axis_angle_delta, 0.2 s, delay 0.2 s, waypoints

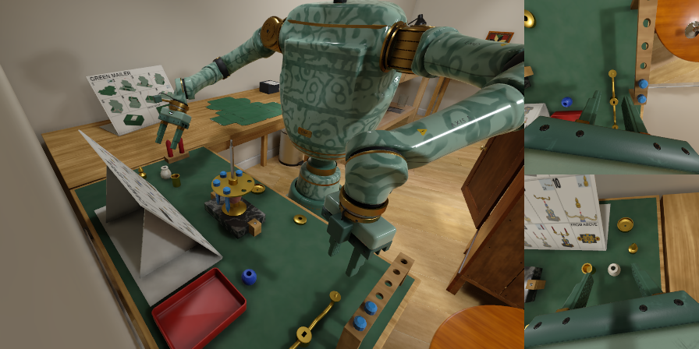R 504 -350 134, 57 15 -81, 25 -97 0, 68. L 504 375 166, 0 -1 -100, 28 96 -1, 38. Base. Camera 830 487 546, -59 -60 -54, -73 69 3

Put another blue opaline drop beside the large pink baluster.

right position: 0.0 0.0 0.0
left position: -0.2 7.1 -0.2; rotation: 0.01 -0.02 -1.00 12.6
base: 0.0 0.0 0.0
